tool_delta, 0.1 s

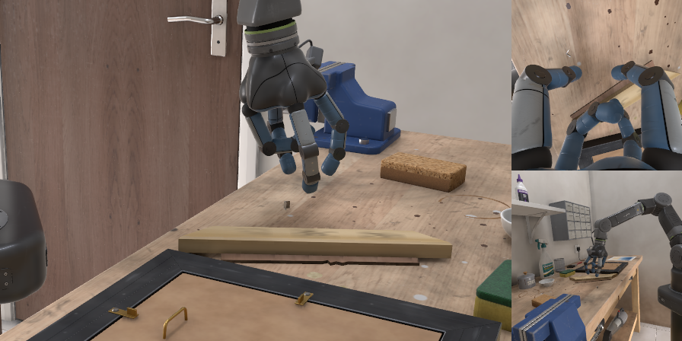R 61 261 874, 23 97 4, 26 -3 -96, 59, tips 0 -38 146, 37 0 147, 0 37 147, 20 0 94. Camera 329, 1 29 96, 100 -4 0

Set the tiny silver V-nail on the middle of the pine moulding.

R502472503503482491499t500500500i500500500m500500500r500500500
